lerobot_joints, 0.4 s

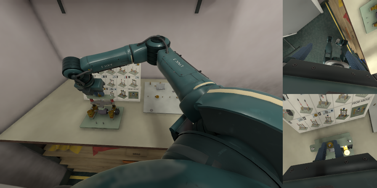R joints 103 27 -103 94 -103 91 112, 538 -151 1002, 31 -30 -90, -71 -70 -1, 24. L joints 136 50 -98 122 129 -98 72, 305 177 1164, 0 0 -100, 0 -100 0, 110. Torso joints 393. Base. Head -42 40. Camera 92 -57 1330, 57 -51 -64, -67 -74 0
{"right_j1.pos": 103.0, "right_j2.pos": 26.6, "right_j3.pos": -103.3, "right_j4.pos": 93.8, "right_j5.pos": -103.1, "right_j6.pos": 90.8, "right_j7.pos": 112.0, "right_grip.pos": 22, "left_j1.pos": 136.1, "left_j2.pos": 50.2, "left_j3.pos": -98.4, "left_j4.pos": 122.0, "left_j5.pos": 129.3, "left_j6.pos": -97.6, "left_j7.pos": 72.4, "left_grip.pos": 100, "t1.pos": 392.6, "forward.pos": 0.0, "left.pos": 0.0, "turn_left.pos": 0.0, "pan.pos": -42.1, "tilt.pos": 39.9}

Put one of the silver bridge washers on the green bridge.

{"right_j1.pos": 103.2, "right_j2.pos": 26.5, "right_j3.pos": -103.0, "right_j4.pos": 94.1, "right_j5.pos": -102.8, "right_j6.pos": 91.2, "right_j7.pos": 112.3, "right_grip.pos": 29, "left_j1.pos": 136.1, "left_j2.pos": 50.2, "left_j3.pos": -98.4, "left_j4.pos": 122.0, "left_j5.pos": 129.3, "left_j6.pos": -97.7, "left_j7.pos": 72.4, "left_grip.pos": 100, "t1.pos": 392.6, "forward.pos": -0.1, "left.pos": -0.1, "turn_left.pos": 0.0, "pan.pos": -42.0, "tilt.pos": 40.0}
